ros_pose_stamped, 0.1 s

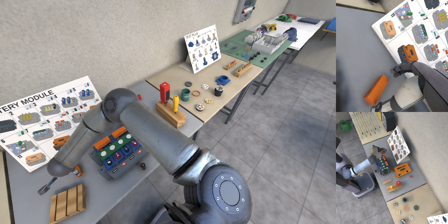R 548 59 43, -1 0 -100, 100 -3 -1, 75, tips 12 -5 104, 20 83 105, 5 83 105, -8 34 55. Base. Head -48 49. Camera 103 -59 643, 44 -49 -75, -75 -66 0
pose: {position: {x: 0.5484, y: 0.0591, z: 0.0433}, orientation: {x: -0.717, y: -0.697, z: 0.002, w: 0.003}}
gripper: {position: 0.0753}
thumb: {thumb_x: 0.0125, thumb_y: -0.0046, thumb_z: 0.1042}
index: {index_x: 0.0199, index_y: 0.0834, index_z: 0.1052}
middle: {middle_x: 0.0053, middle_y: 0.0831, middle_z: 0.1052}
ring: {ring_x: -0.0084, ring_y: 0.0336, ring_z: 0.0553}
base: {forward: 0.0000, left: 0.0000, turn_left: 0.000}
head: {pan: -0.844, tilt: 0.847}

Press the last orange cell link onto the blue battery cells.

pose: {position: {x: 0.5493, y: 0.0628, z: 0.0216}, orientation: {x: -0.717, y: -0.697, z: 0.003, w: 0.003}}
gripper: {position: 0.0754}
thumb: {thumb_x: 0.0126, thumb_y: -0.0047, thumb_z: 0.1043}
index: {index_x: 0.0198, index_y: 0.0828, index_z: 0.1052}
middle: {middle_x: 0.0052, middle_y: 0.0835, middle_z: 0.1051}
ring: {ring_x: -0.0086, ring_y: 0.0339, ring_z: 0.0551}
head: {pan: -0.842, tilt: 0.845}
